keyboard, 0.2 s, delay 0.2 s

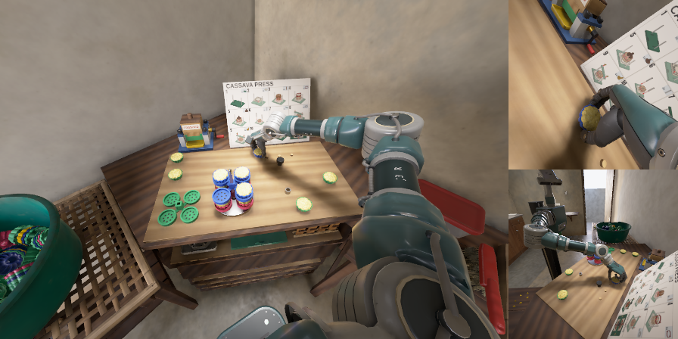R 21 515 607, 9 99 5, -55 0 84, 52, tips 15 12 124, 24 77 125, 6 80 126, -10 40 66, -21 39 60. Base. Head -28 46. Camera 554, 0 72 69, 100 0 0

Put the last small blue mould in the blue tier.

> x19 thumb 0 2 0 index 0 -3 0 middle 0 -2 0 ring 0 0 -1
